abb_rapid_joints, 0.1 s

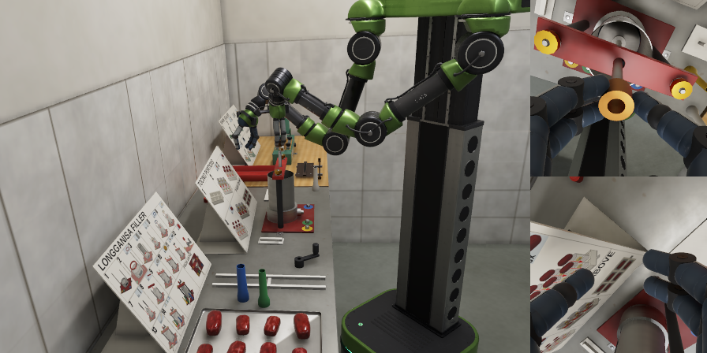R joints 50 10 120 36 -90 135, 443 -543 1054, 20 -12 -97, -98 -10 -19, 38, tips 0 -28 145, 12 27 147, -12 27 147. L joints -51 45 78 36 -101 130, 427 -312 1122, -1 1 -100, -44 -90 -1, 16, tips 0 17 145, 12 -16 146, -12 -16 146. Torso joints 687. Base. Camera 1316 943 1567, -51 -78 -36, -83 56 -5
T_ROB_R: MoveAbsJ [50.5,9.9,120.4,35.6,-90.2,134.9], vmax, fine, tool0;
T_ROB_R: g_MoveTo 37.6;
T_ROB_R: Set_thumb [0.0,-27.8,145.2];
T_ROB_R: Set_index [11.5,26.9,146.6];
T_ROB_R: Set_middle [-11.5,26.9,146.6];
T_ROB_L: MoveAbsJ [-51.2,45.3,77.7,36.2,-101.3,129.7], vmax, fine, tool0;
T_ROB_L: g_MoveTo 16.1;
T_ROB_L: Set_thumb [0.0,17.2,145.1];
T_ROB_L: Set_index [11.5,-15.6,146.4];
T_ROB_L: Set_middle [-11.5,-16.2,146.1];
Set_torso [687.2];
Set_base [0.0,0.0,0.0];

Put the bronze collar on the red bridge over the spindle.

T_ROB_R: g_MoveTo 37.4;
T_ROB_R: Set_thumb [0.0,-27.7,145.2];
T_ROB_R: Set_index [11.5,26.8,146.7];
T_ROB_R: Set_middle [-11.5,26.7,146.6];
T_ROB_L: MoveAbsJ [-51.3,44.0,77.4,36.0,-99.9,128.8], vmax, fine, tool0;
T_ROB_L: g_MoveTo 1.6;
T_ROB_L: Set_thumb [0.0,11.6,143.1];
T_ROB_L: Set_index [11.5,-10.9,144.7];
T_ROB_L: Set_middle [-11.5,-11.5,144.4];
Set_base [0.1,0.0,0.0];
